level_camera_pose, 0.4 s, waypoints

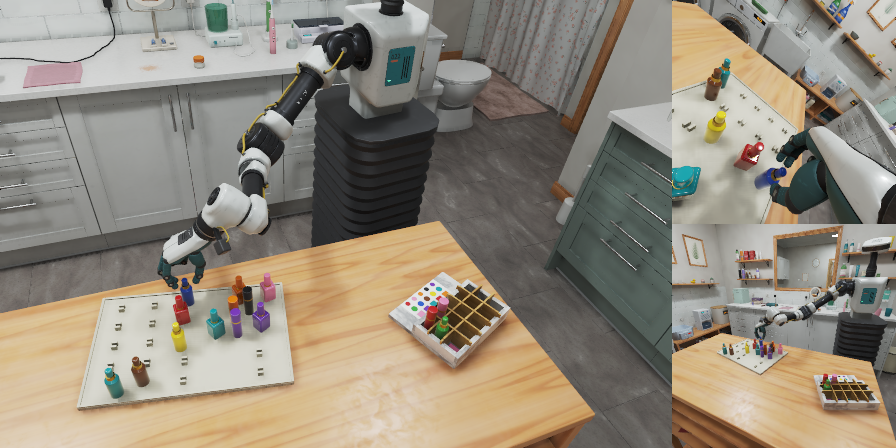R -295 836 771, -4 100 -1, -97 -4 -24, 30, tips 14 25 124, 24 69 126, 6 69 125, -10 40 66, -22 39 59. Base. Camera 923, 4 64 76, 100 -6 0
R426709443496600499403496476030t500500500i500500500m500500500r500500500l500500500 B500500500

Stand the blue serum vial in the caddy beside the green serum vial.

R426710443496600499403496476020t501508500i497493500m498493500r500500499
